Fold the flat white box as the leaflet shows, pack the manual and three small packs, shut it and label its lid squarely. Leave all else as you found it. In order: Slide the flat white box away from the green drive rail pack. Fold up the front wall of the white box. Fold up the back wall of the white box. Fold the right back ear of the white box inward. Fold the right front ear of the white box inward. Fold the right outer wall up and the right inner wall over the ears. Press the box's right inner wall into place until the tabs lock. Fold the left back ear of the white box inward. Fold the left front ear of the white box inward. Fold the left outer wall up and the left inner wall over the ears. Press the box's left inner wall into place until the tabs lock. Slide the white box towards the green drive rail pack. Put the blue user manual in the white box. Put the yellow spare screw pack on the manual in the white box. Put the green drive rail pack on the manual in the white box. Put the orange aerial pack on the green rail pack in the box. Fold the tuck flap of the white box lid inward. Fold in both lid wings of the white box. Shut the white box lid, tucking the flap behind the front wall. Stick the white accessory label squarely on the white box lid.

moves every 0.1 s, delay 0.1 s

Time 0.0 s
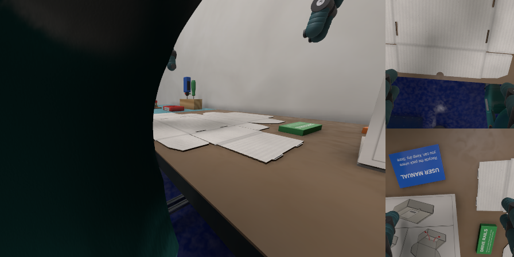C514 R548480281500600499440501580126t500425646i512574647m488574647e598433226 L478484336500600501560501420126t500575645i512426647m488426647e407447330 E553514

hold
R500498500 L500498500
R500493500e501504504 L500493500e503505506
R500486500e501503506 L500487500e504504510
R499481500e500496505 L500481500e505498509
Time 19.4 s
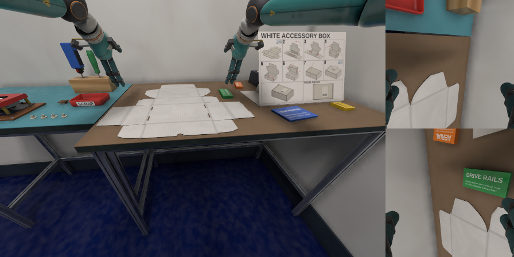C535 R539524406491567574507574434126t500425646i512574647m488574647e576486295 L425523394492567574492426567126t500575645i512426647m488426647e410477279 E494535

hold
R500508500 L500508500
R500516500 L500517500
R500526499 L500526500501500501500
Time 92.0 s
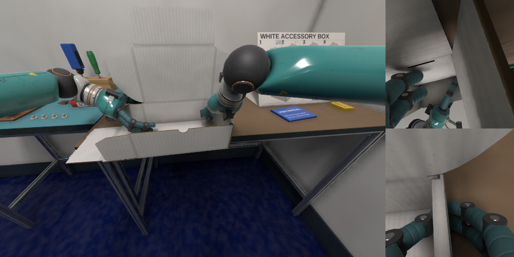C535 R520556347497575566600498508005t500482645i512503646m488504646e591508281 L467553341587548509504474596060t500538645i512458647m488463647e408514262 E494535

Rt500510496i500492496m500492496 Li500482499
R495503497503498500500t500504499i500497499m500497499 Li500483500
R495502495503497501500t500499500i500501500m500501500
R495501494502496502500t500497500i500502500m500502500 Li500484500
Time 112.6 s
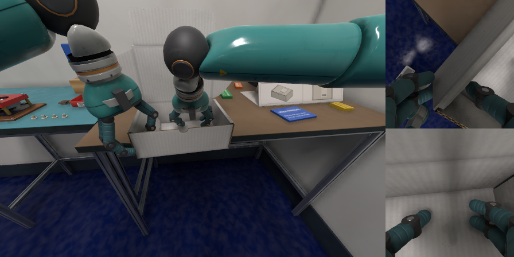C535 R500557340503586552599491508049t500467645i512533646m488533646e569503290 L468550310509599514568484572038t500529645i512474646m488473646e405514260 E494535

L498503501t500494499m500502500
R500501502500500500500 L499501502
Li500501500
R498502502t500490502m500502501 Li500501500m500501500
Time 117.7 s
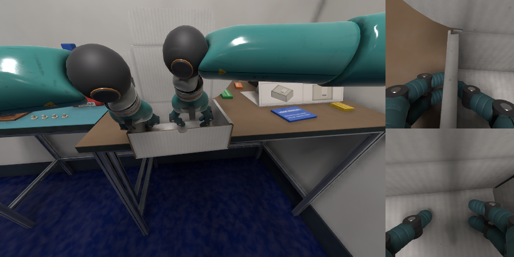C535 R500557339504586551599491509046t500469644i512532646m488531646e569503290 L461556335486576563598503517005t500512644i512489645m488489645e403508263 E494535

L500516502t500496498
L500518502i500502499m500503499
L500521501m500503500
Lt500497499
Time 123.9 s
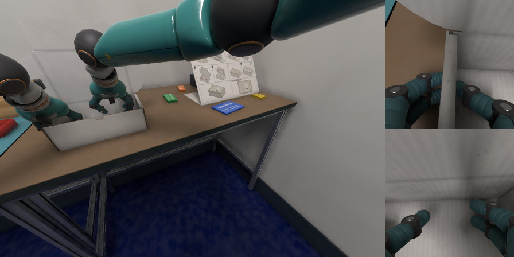C533 R429547359466581548586506551051t500466645i512533646m488535647e519491306 L395556342465576554586504550008t500513644i512488646m488488645e403499238 E472533

R509460489499501500500t500487500i500513500m500511499 L501491497503500501500t500503500i500496500m500496500
R515465488496504499500t500479500i500521500m500520499 L502479495t500508500i500492500m500492500
R529476487491510498500t500478500i500526500m500526500 L503467493t500508501i500492501m500492501
R543486486487515498500t500480500i500520500m500520500 L504459491
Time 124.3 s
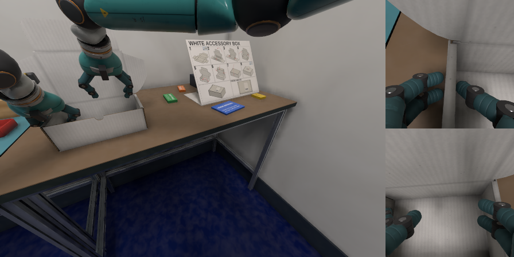C533 R437532354470584545589508544088t500447646i512552647m488552647e528486313 L396547340464574557586503550021t500520645i512481646m488482645e399496235 E472533

R552494485485518497500t500487500 L505458488t500504501m500496501
R555496485483520496500 L504460483499499497500i500498500
R555497485482521496500 L500468468498495492500
R555497485483520496500m500501500e531507506 L496476454498492488500
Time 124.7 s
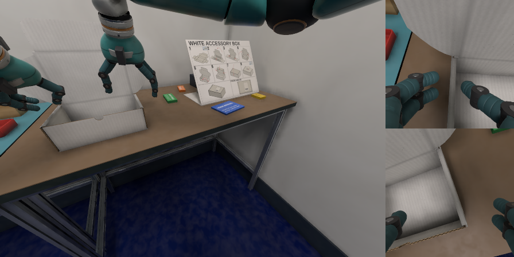C533 R458529348483593532598511519111t500435646i512563647m488563647e539486317 L398532333466576556586501552028t500523645i512478646m488478646e393490232 E472533

R555497485483520496500 L494481446498491485500
R556497486483520496500e537499505 L493482443498491483500
R556498490487519497500t500501500e545489505 L493482442497491483500
R558501494491518498500e551485503 L494482441497490483500
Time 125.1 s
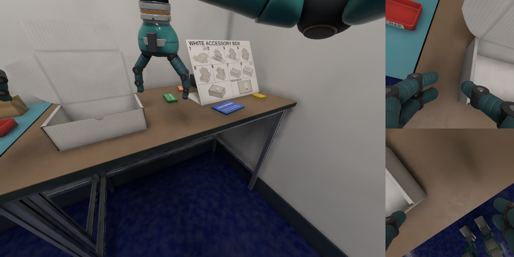C533 R486527340495599512598506484112t500434645i512564647m488564647e560486320 L395522306478584549575482564029t500523645i512478646m488478646e380484209 E472533

R559503498494517499500e553491499 L494482441497490483500
R559504500496516499500e552496494 L494483441497490482500
R558504501497516499500 L493483441497490482500
R558502502497516499500 L493481442497490483500
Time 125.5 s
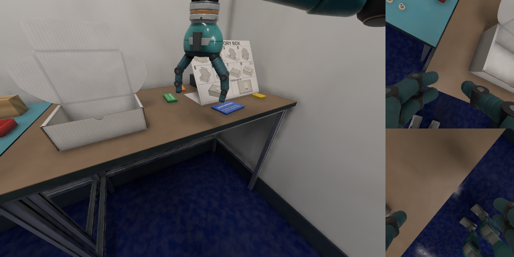C533 R512528340499600506591504459112t500435645i512564647m488564647e584482317 L393513280494589544558467575029t500523645i512478646m488478646e375474184 E472533

R557503501497515499500 L493483444497491483500
R556503501498515499500 L494484446497491484500
R556503502498515500500 L495486456498493487500
R558503502498515500500 L496490470499495490500
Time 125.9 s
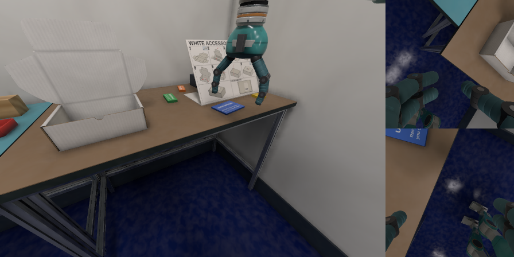C533 R534529340500600503581502441112t500435645i512564647m488564647e600479311 L391507259507591541541459582029t500523646i512478646m488478646e378459163 E472533

R558504502498515499500 L498495485499497495500
R555503501498515499500e533479473 L499498496
R543502501498512499500
R529501501499508499500
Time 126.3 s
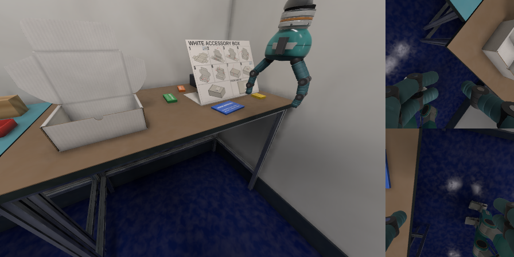C533 R560531341501600500564499423112t500435645i512564647m488564647e620468297 L390505254511590541536458583029t500523646i512478646m488478646e386441156 E472533

R515501500
R506500500500501500500
hold
hold
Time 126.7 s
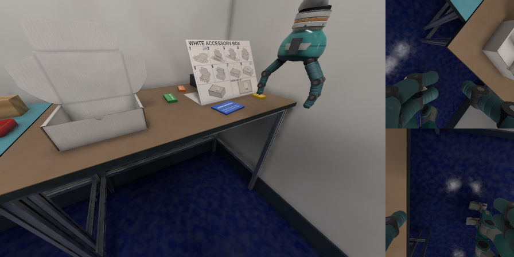C533 R564531341501600499561499421112t500435645i512564647m488564647e622465295 L390505254511591541536458583029t500523646i512478646m488478646e386441156 E472533

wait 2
L501499500
R499499500 L502499499
L501499498
hold
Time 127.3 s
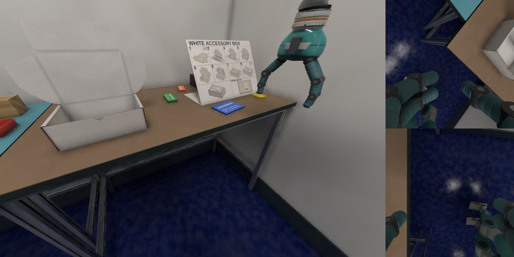C533 R564530341501600499561499421112t500435645i512564647m488564647e622465295 L391505253511590541536458583029t500523646i512478646m488478646e386440156 E472533

L500500500
hold
hold
B506500500
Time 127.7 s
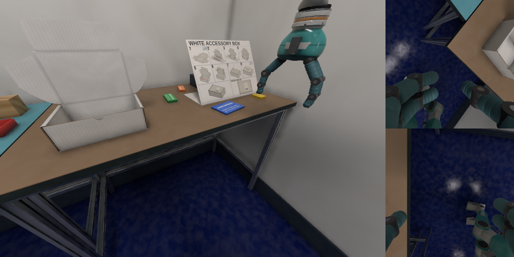C533 R564530341501600499561499421112t500435645i512564647m488564647e621465295 L391505253511590541536458583029t500523646i512478646m488478646e386439155 E472533

B517499500
B531498500
B544498500
B553498500
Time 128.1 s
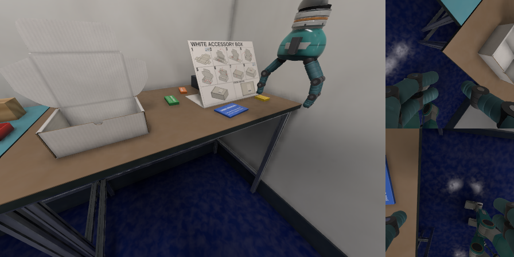C533 R564530341501600500561499421112t500435645i512564647m488564647e621465296 L391505253511590541536458583029t500523646i512478646m488478646e386439156 E472533

B558497500
B559497500
R501500500 B557497500
B552498500
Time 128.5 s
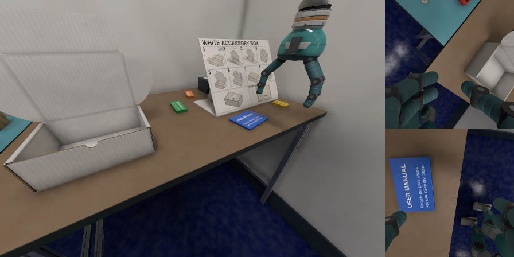C533 R564530341501600499561499421112t500435645i512564647m488564647e623465292 L391505253511591541536458583029t500523646i512478646m488478646e388439152 E472533

B543498500
B530499500
B516499500
hold
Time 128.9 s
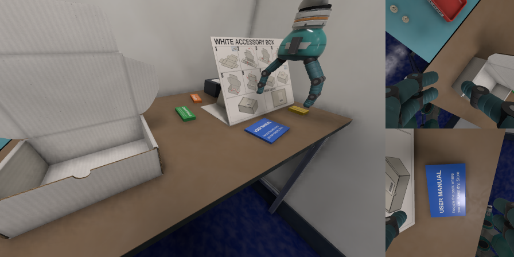C533 R564531340502600499561498421112t500435645i512564647m488564647e622465293 L391505253512591541536458583029t500523646i512478646m488478646e387439154 E472533

hold
hold
hold
hold
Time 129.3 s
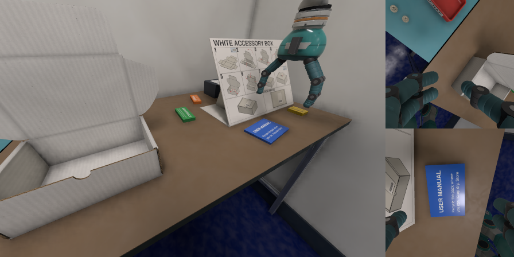C533 R564530341501600499561499421112t500435645i512564647m488564647e621465295 L391505253511590541536458583029t500523646i512478646m488478646e386439156 E472533

hold
hold
R500511500
R500524500
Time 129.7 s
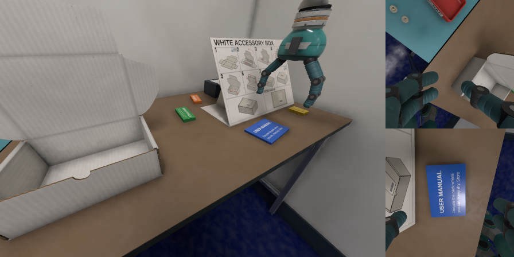C533 R564531341501600500561499421112t500435645i512564647m488564647e621465295 L391505253511590541536458583029t500523646i512478646m488478646e386439156 E472533

R500534500500500501500
R501537500
R501534500
R500526500
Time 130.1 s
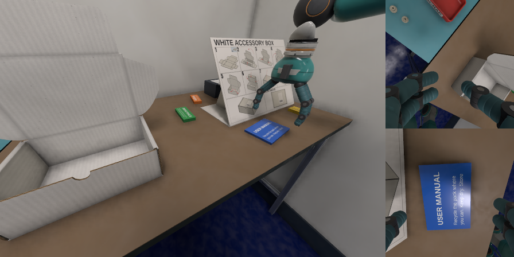C533 R564546341500600499561499421112t500435645i512564647m488564647e621471296 L391505253511591541536458583029t500523646i512478646m488478646e386439155 E472533

R500514500
hold
hold
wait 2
R500501500
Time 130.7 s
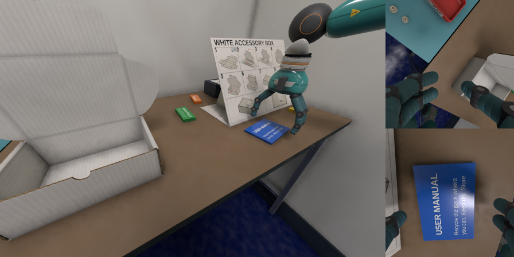C533 R564551341500600500561499421112t500435645i512564647m488564647e621475296 L391505253511591541536458583029t500523646i512478646m488478646e386439155 E472533

R500503500
R500505500
R500506500
R500506501
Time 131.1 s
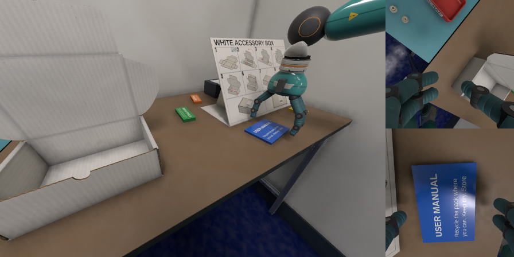C533 R564553341500600500561499421112t500435645i512564647m488564647e621476296 L391505253511591541536458583029t500523646i512478646m488478646e386439156 E472533

R500505501
R500505500
R500505500
R499505500
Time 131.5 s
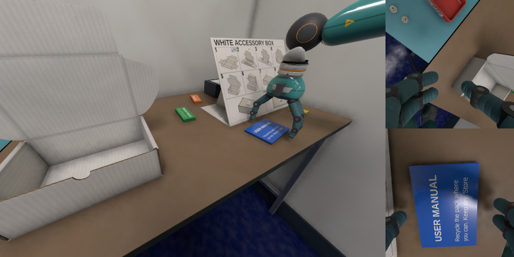C533 R564555341500600500561499421112t500435645i512564647m488564647e620478296 L391505253511591541536458583029t500523646i512478646m488478646e386439155 E472533

R499505500
R500505500
R500505500
R500506500
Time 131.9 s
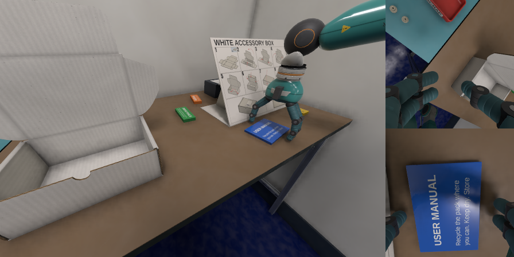C533 R564557341500600500561499421112t500435645i512564647m488564647e620479296 L391505253511591541536458583029t500523646i512478646m488478646e386439156 E472533

R500506500
R500505500
R500500500
hold
hold
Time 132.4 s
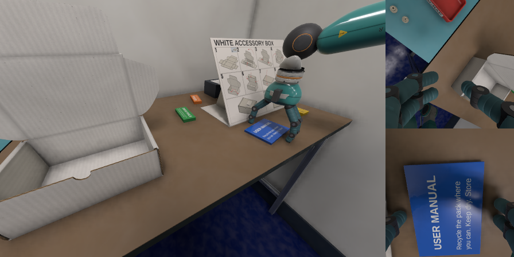C533 R564558341500600500561499421112t500435645i512564647m488564647e620480296 L391505253511591541536458583029t500523646i512478646m488478646e386439155 E472533

hold
Rt500499500
hold
Rt500502500i500499500m500499500
Rt500510500i500490500m500490500
Rt500512500i500488500m500488500
Rt500510500i500488500m500488500
R501501500t500507500i500490500m500489500
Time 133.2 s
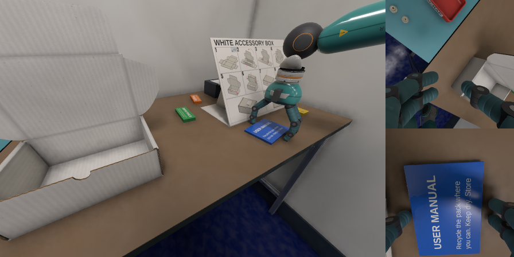C533 R564558341500600500561499421093t500444645i512554647m488555647e620480296 L391505253511590541536458583029t500523646i512478646m488478646e386439156 E472533

Rt500493500i500495500m500495500
Ri500495500m500495500
Rt500498500i500498500m500498500
Rt500509500i500493500m500493500
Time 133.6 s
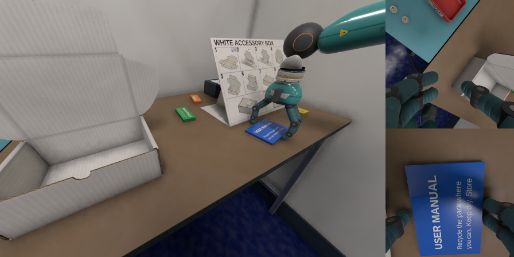C533 R564558341501600499561499421094t500439646i512550646m488550646e620480296 L391505253511590541536458583029t500523646i512478646m488478646e386439156 E472533

Rt500514500i500490500m500490500
Rt500512500i500490500m500490500
Ri500490500m500490500
Rt500510501
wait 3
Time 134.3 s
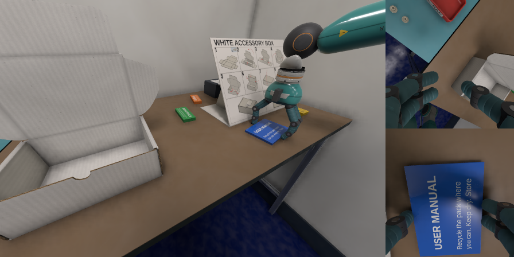C533 R564558341501600499561499421086t500446646i512548646m488548646e620480296 L391505253511590541536458583029t500523646i512478646m488478646e386439156 E472533

hold
R499503500
R499504500
R499506500
R500507500
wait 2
R500504500
R500501500
R500497499
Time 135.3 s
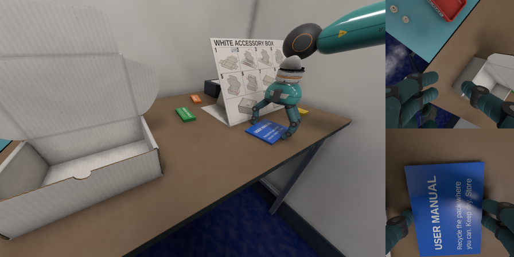C533 R564558341501600499561499421086t500446646i512548646m488548646e620480296 L391505253512591541536458583029t500523646i512478646m488478646e386439156 E472533

R500493499
R501484500
R501474501501500501500
R500464500
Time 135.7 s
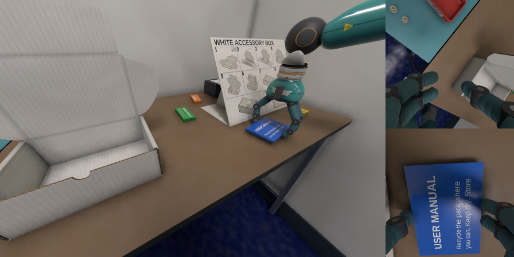C533 R564553341500600500561500421085t500445646i512547646m488547646e621475295 L391505253511591541536458583029t500523646i512478646m488478646e387439155 E472533

R499459499
R492459497500501500500
R481464493
R464477487500501500500
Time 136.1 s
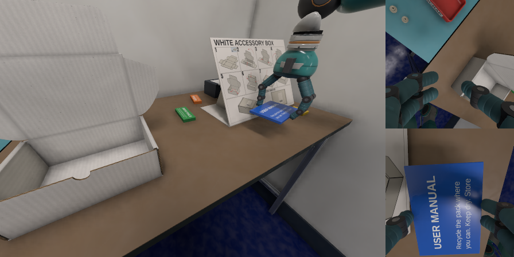C533 R562536340500600501561501421085t500445646i512547646m488547646e621468296 L391505253511590541536458583029t500523646i512478646m488478646e386439156 E472533

R448489482500502501500
R440495478499503501500
R438496477500503500500
R436497477500503500500
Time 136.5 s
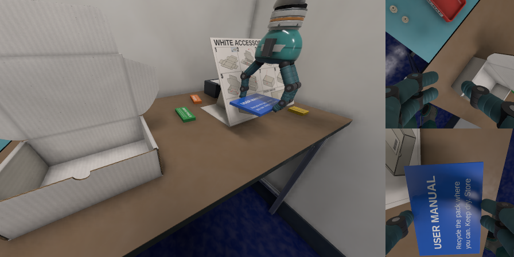C533 R539531331499600500558501419085t500445646i512547646m488547646e607479307 L391505253511591541536458583029t500523646i512478646m488478646e386439155 E472533

R435497476
R436497477499502501500e442509524
R437497477500503501500e441499521
R437496476500503500500e439492517
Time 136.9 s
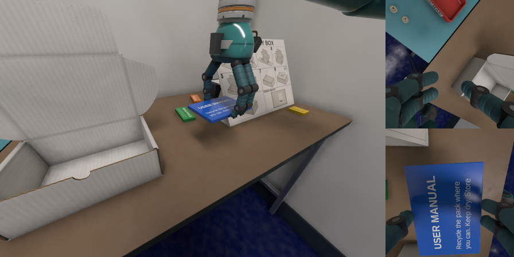C533 R514530322499600500556501417085t500445646i512547646m488547646e588484316 L391505253511591541536458583029t500523646i512478646m488478646e387439155 E472533

R437496476500503500500e437495511
R437497477500503501500e436495505
R437499477499502501500e437491500
R437498479500502501500e437491494
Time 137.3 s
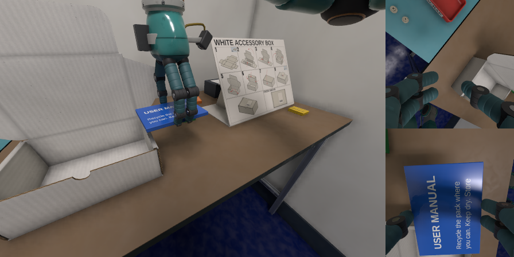C533 R483528311500600500551500414085t500445646i512547646m488547646e553480321 L391505253511591541536458583029t500523646i512478646m488478646e387439156 E472533

R438500479500503501500
R444506480
R453511484500502501500
R469521491
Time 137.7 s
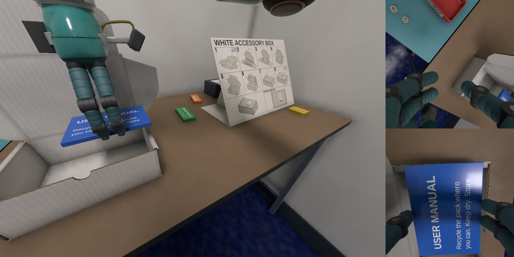C533 R460529303500600500549500413085t500445646i512547646m488547646e533480316 L391505253511591541536458583029t500523646i512478646m488478646e387439156 E472533

R485532497
R495537500
R499537501
R500533501
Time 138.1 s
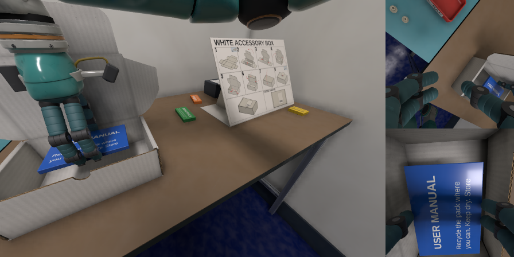C533 R451542300499600500548501412085t500445646i512547646m488547646e525486311 L391505253511591541536458583029t500523646i512478646m488478646e386439156 E472533

R500529500500500500500
R500521500
R500514500t500508500i500494500m500494500
R500507500t500503500i500498500m500498500
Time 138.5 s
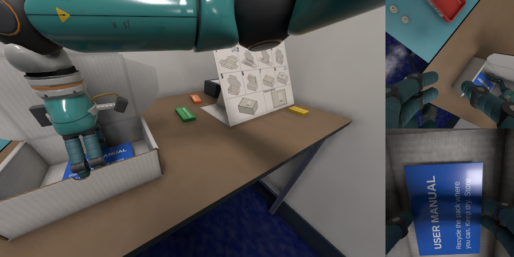C533 R450555301499600500548501412085t500445646i512547646m488547646e525492309 L391505253511591541536458583029t500523646i512478646m488478646e386439155 E472533

Rt500499500i500501500m500501500
R500500500t500498500i500502500m500502500
Rt500497500i500504500m500504500
Rt500494500i500509500m500509500
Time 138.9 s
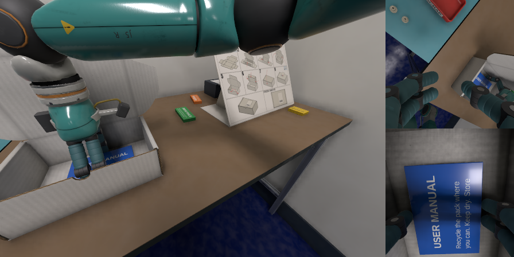C533 R450556301499600500548501412088t500443645i512548646m488548646e525493309 L391505253511590541536458583029t500523646i512478646m488478646e386439155 E472533

Ri500511500m500511500
Rt500498500i500508500
hold
Rt500501500
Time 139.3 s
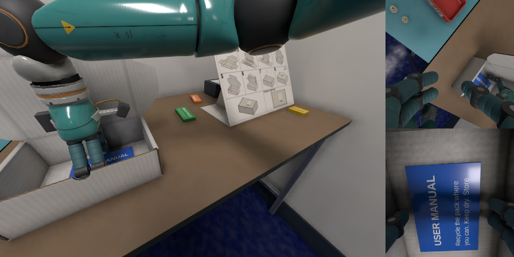C533 R450556301499600500548501412103t500438646i512558647m488558646e525493309 L391505253511591541536458583029t500523646i512478646m488478646e386439155 E472533

hold
hold
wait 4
R500488500
R500474500500500499500
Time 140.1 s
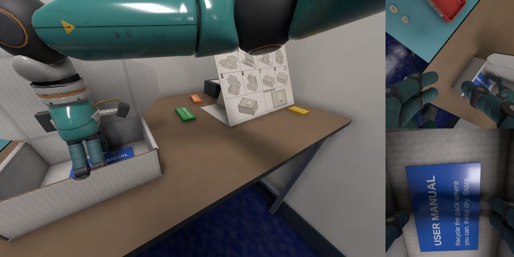C533 R451556301499600500548501412103t500439646i512559647m488559646e525493309 L391505253511591541536458583029t500523646i512478646m488478646e386439155 E472533

R500458501
R503449501500499499500t500505500i500496500m500495500
R517453505500495499500t500513500i500488500m500487500
R535465511500491499500t500512500i500488500
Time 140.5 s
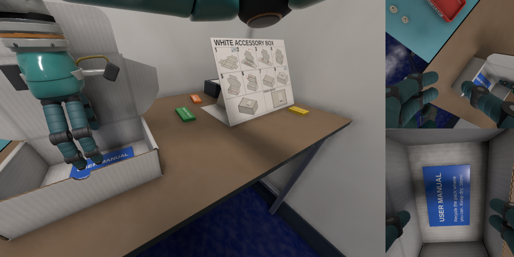C533 R454535302500600501551501414094t500444646i512555647m488555646e527481313 L391505253512590541536458583029t500523646i512478646m488478646e387439156 E472533

R550481517500487500500i500488500m500487500
R559492519499484500500t500504500i500495500m500495500
R562498521499484499500t500504500i500495500m500495500
R560499523500484499500t500505500i500496500m500497500
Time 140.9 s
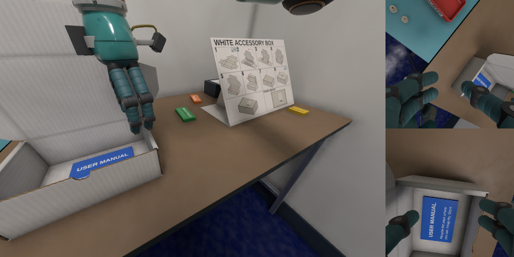C533 R474529308500600500566500425076t500452646i512545647m488544646e544479320 L391505253512590541536458583029t500523646i512478646m488478646e386439155 E472533

R559501525500483499500t500498500m500496500
R559502528500483499500t500502500i500494500m500494500
R558502530500483499500t500498500i500499500m500499500
R558502530500483499500t500504500i500497500m500498500
